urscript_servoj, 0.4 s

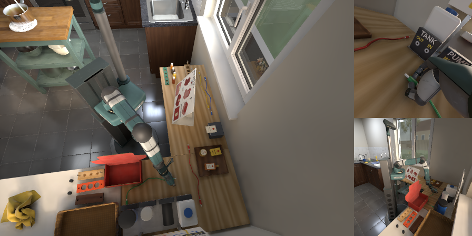R joints 11 71 97 -27 21, 623 -87 756, 11 20 -97, 88 -48 0, 3, tips 18 34 106, 18 58 108, 6 45 63. Torso joints 736. Base. Camera 661 -209 2037, -23 38 -89, 78 62 6
servoj([0.1996, 1.2384, 1.6948, -0.4686, 0.3749])
rq_move(248)
set_thumb([0.018, 0.034, 0.106])
set_index([0.018, 0.058, 0.108])
set_middle([0.006, 0.045, 0.063])
set_torso([0.736])
set_base([0.000, 0.000, 0.0000])

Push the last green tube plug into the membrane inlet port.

servoj([0.2342, 1.3045, 1.6216, -0.5638, 0.6923])
rq_move(255)
set_thumb([0.018, 0.037, 0.105])
set_index([0.019, 0.053, 0.106])
set_base([0.000, 0.000, -0.0005])
